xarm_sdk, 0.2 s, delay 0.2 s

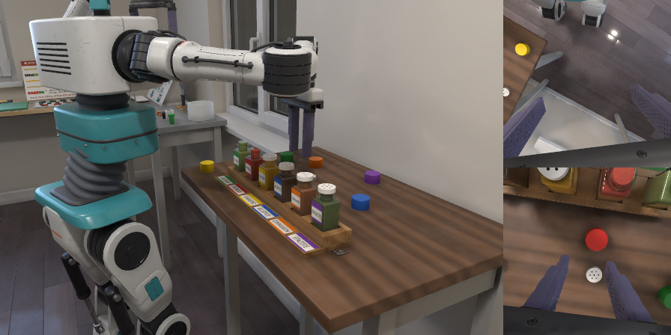R 379 -389 101, -1 1 -100, 37 93 0, 54. L 315 140 359, 0 0 -100, -30 95 0, 128. Base. Camera -468 -1007 412, 69 65 -33, 68 -73 -2
right.set_servo_cartesian([378.6, -389.0, 100.7, 179.8, -0.8, 158.5])
right.set_gripper_position(356)
left.set_servo_cartesian([314.8, 139.8, 358.7, -180.0, 0.1, -162.5])
left.set_gripper_position(850)
base.move(0.0, 0.0, 0.0)

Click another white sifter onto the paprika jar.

right.set_servo_cartesian([432.7, -386.3, 68.2, 180.1, 0.0, 158.6])
left.set_servo_cartesian([314.8, 139.8, 358.5, -180.0, 0.0, -162.5])
